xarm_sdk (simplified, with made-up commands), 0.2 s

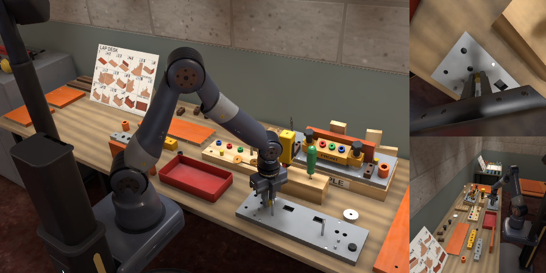R 325 -319 35, 0 0 -100, 87 -49 0, 13. Base. Camera -488 -740 899, 65 53 -55, 58 -81 -9
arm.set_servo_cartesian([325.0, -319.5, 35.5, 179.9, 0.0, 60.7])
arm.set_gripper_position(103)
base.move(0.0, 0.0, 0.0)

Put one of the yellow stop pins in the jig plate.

arm.set_servo_cartesian([325.3, -319.7, 35.1, 179.9, 0.0, 60.8])
arm.set_gripper_position(219)
